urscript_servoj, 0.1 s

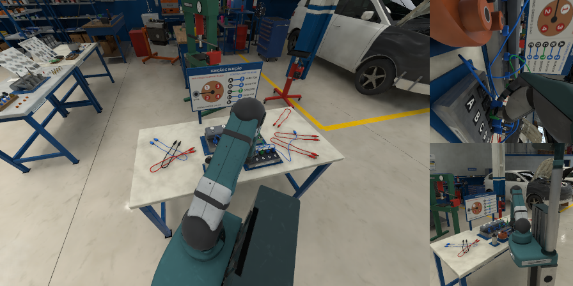R joints 93 47 119 -45 -56, 7 -580 881, -52 -48 -70, 61 -79 8, 4, tips 14 34 124, 15 61 125, 7 45 63. Torso joints 673. Base. Head -65 46. Camera -26 101 1626, 29 -62 -72, -90 -43 0
servoj([1.6289, 0.8153, 2.0733, -0.7819, -0.9690])
rq_move(244)
set_thumb([0.014, 0.034, 0.124])
set_index([0.015, 0.061, 0.125])
set_middle([0.007, 0.045, 0.063])
set_torso([0.673])
set_base([0.000, 0.000, 0.0000])
set_head([-1.1298, 0.8096])

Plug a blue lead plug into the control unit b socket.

servoj([1.6242, 0.8483, 2.0928, -0.8941, -1.0118])
rq_move(255)
set_thumb([0.017, 0.050, 0.119])
set_index([0.018, 0.046, 0.120])
set_base([0.000, 0.000, 0.0001])
